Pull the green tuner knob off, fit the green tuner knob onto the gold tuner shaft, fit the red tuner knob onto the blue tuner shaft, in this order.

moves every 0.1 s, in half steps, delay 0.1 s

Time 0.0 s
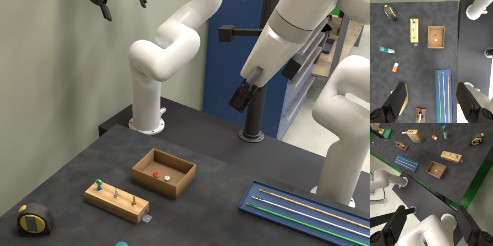C535 R464601514536577447408539494089e516605597 L532611428468593515547502588089e632582483

hold
L490506501
L474516501501500502500
L453532504504500505500
L434542504504500507500
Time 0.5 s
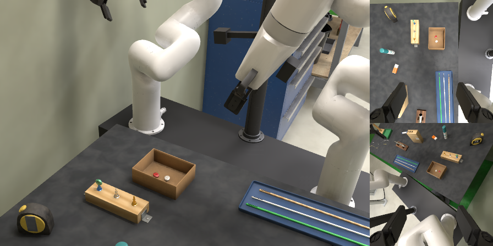C535 R464601514536577447408539494089e516605597 L529613428467593516547501588089e631581482

L422550504504502507500
L413554503504502507460
L412558502505500509460
L412556505505500509460
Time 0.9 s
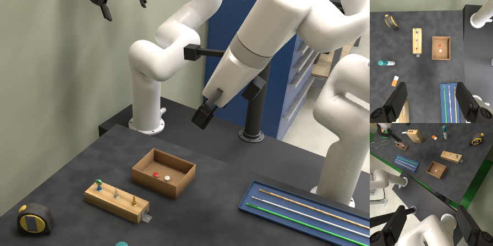C535 R464601514536577447408539494089e516605597 L513623429463591519547501588081e625579478

L410556506505500509460
L410556503503500510500
L412556502505500512500
L412556505505500512500
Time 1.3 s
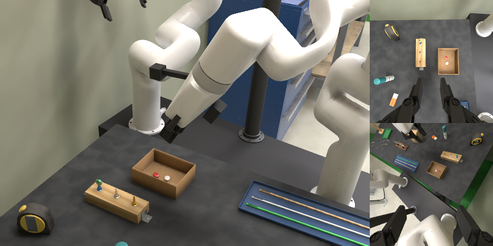C535 R464601514536577447408539494089e516605597 L493636430458587523548500588034e611577470

L412558505505500509500
L412560505503500510500
L413560506503500510500
L416564506505500509500
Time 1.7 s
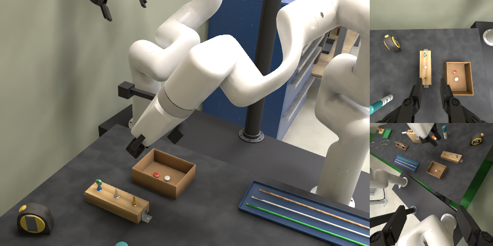C535 R464601514536577447408539494089e516605597 L475648431453584527549500587034e597579464

L421566507504500507500
L431570509502500506500
L449564512
L465556512
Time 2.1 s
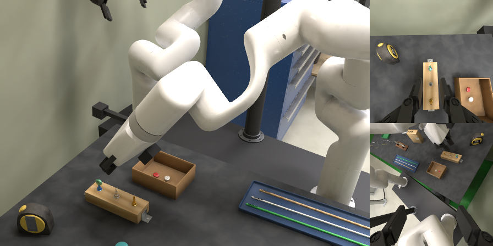C535 R464601514536577447408539494089e516605597 L461662433451582529549499587034e584584458

L481538506498498504500
L488522505
L495512504
hold
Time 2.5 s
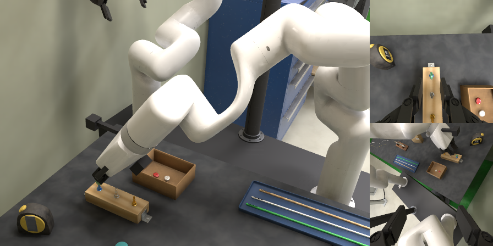C535 R464601514536577447408539494089e516605597 L459668435450582528549500587034e581585458

hold
hold
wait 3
L497510503
L491522505500498500500
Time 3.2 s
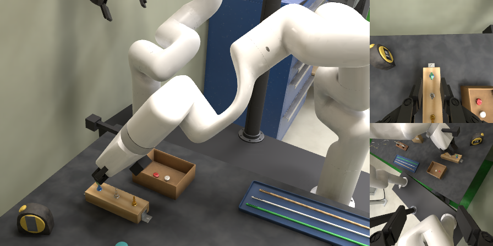C535 R464601514536577447408539494089e516605597 L459668434449581528548500587034e581585458

L485534510502496499500
L485534510
L487528509
L490524506
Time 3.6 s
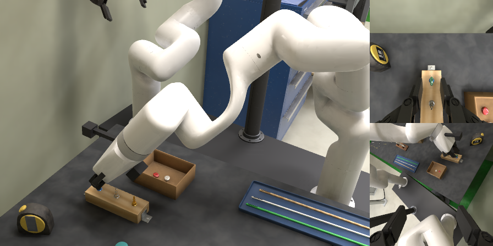C535 R464601514536577447408539494089e516605597 L456674436449582527547499588034e577587457

L493516504
hold
L500502500
hold
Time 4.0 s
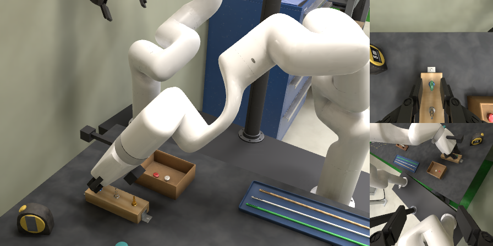C535 R464601514536577447408539494089e516605597 L455677437449581527547500588034e575588456

L500502500500500500466
L500500500
hold
hold
hold
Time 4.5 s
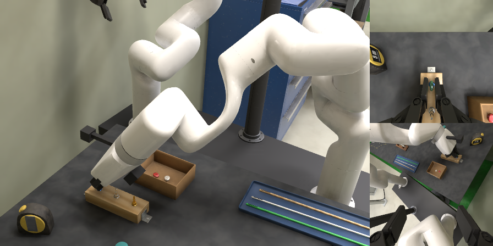C535 R464601514536577447408539494089e516605597 L455677437449582528547499588006e575588456

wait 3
L500496500
L500490500
L500482500
L502474499
L506462498500494500500
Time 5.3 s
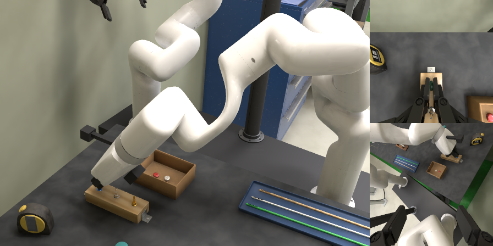C535 R464601514536577447408539494089e516605597 L455676437449582527547499588006e576588457

L513458494500486497500
L530470492499468493500
L548482485497450490500
L557492483497440490500
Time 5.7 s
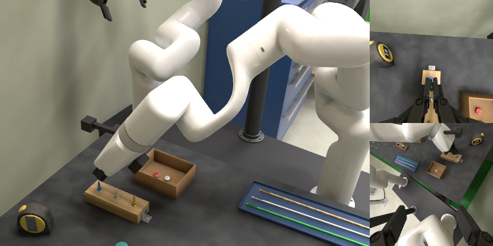C535 R464601514536577447408539494089e516605597 L457669436448583522537499593006e581585459

L557498480496438493500
L558502479497436497500
L558502482496438501500
L552506484497444505500
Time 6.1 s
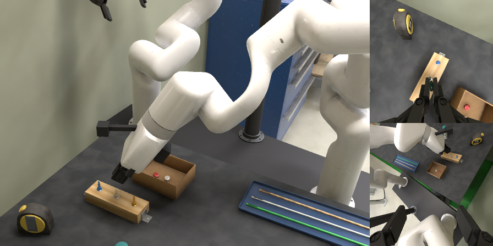C535 R464601514536577447408539494089e516605597 L471668431448585494489500599006e594580466

L546508487497450508500
L536514487499460508500
L526520493500470506500
L516524494500482503500
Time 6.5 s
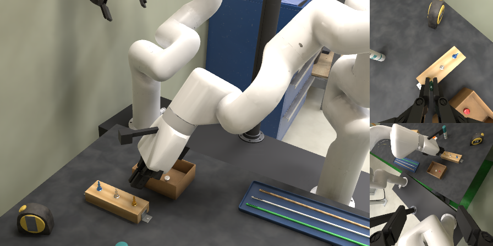C535 R464601514536577447408539494089e516605597 L479669429448582476458500591006e599579466

L509520498
hold
L498504501
hold
